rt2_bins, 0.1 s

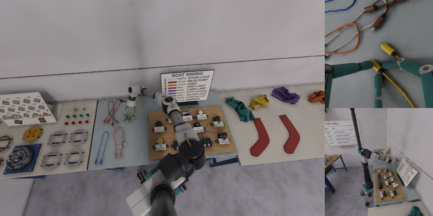R 594 -59 2, -29 56 -77, 36 -69 -63, 20, tips 0 -18 199, 14 6 199, -14 6 198. Base. Camera 32 -45 1104, 38 -27 -89, -59 -81 0

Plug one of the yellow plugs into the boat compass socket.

0 128 128 128 128 128 128 255 128 128 128 129 128 129 127 129 128 128 128 128
